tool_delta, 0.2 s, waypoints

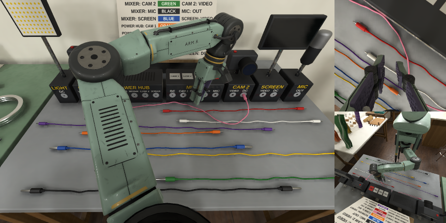R 119 411 474, -19 98 -6, 81 19 55, 21. Base. Head 0 46. Camera 1322, 0 72 70, 100 0 0

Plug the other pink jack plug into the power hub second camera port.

R555417520495496477500 B500500500 E497496
